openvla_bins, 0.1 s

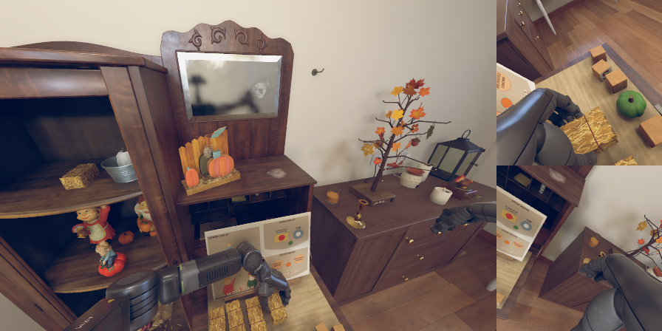R 417 161 306, 0 90 44, -7 -44 89, 96, tips 15 -12 123, 21 106 124, 4 106 125, -13 107 122, -28 104 102. L 94 483 579, -5 98 18, -97 0 -26, 46, tips 16 -16 125, 21 -77 125, 4 -77 125, -13 -77 121, -28 -75 109. Base. Camera 768, 0 -90 -45

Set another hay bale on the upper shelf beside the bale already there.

128 128 128 128 128 128 255 128 128 128 128 128 128 128 128 128 128 128 128 128 128 128 127 122 125 128 124 124 82 128 128 128 128 128 128 128 128 128 128 128 128 128 128 128 128 128 128
